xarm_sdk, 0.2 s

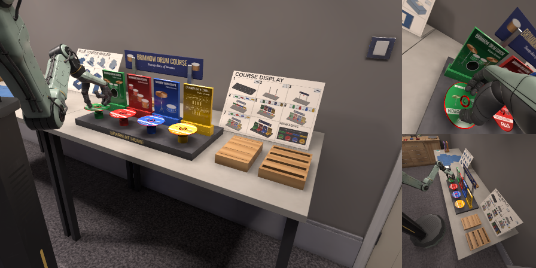R 677 29 99, 0 0 -100, 66 -75 0, 48, tips 18 23 149, 30 89 150, 8 89 150, -13 48 80. Base. Camera -493 -425 485, 91 -4 -41, -2 -100 4
arm.set_servo_cartesian([676.9, 29.4, 99.0, 179.8, -0.2, 41.4])
arm.set_gripper_position(351)
arm.move_thumb(18.5, 22.7, 148.6)
arm.move_index(30.4, 89.5, 149.7)
arm.move_middle(7.8, 89.2, 149.8)
arm.move_ring(-13.3, 48.0, 79.5)
base.move(0.0, 0.0, 0.0)

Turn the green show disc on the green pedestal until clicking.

arm.set_servo_cartesian([676.5, 29.5, 96.9, 179.9, -0.2, 36.7])
arm.move_thumb(19.2, 23.2, 148.8)
arm.move_index(30.3, 88.8, 149.8)
arm.move_middle(7.7, 89.5, 150.1)
arm.move_ring(-13.3, 47.9, 79.6)
